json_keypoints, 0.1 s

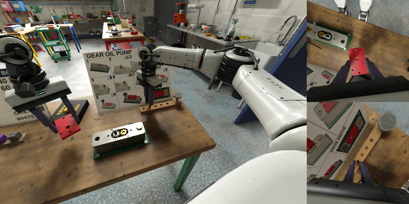R 567 -240 61, 0 0 -100, -97 -23 0, 20. L 535 119 124, 0 0 -100, -28 96 0, 60. Base. Camera 145 -40 459, 67 -36 -65, -47 -88 0
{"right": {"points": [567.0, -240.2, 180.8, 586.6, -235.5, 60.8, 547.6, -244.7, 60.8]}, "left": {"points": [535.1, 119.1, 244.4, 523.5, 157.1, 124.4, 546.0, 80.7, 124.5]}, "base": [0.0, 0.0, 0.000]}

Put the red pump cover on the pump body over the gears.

{"right": {"points": [566.9, -240.3, 180.8, 586.5, -235.6, 60.8, 547.5, -244.8, 60.8]}, "left": {"points": [528.9, 106.3, 245.5, 524.2, 140.7, 125.5, 533.1, 71.7, 125.6]}}
